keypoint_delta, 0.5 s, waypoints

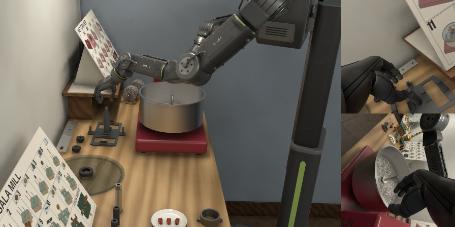R 99 552 1666, -37 93 7, -27 -3 -96, 24, tips 12 21 104, 18 58 105, 3 58 105, -10 58 102, -23 60 91. L -221 639 1564, 0 98 21, 100 0 -1, 24, tips 13 -21 104, 18 -58 105, 3 -58 105, -11 -58 102, -23 -60 92. Base. Camera 795, 2 40 91, 100 -5 0

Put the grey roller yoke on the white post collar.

R500500500498500495501500504t500500500i500501500m500500500r500500500l500500500 L501538501489501500511501500t500494500i500506500m500506500r500507500l500507500 B500500500
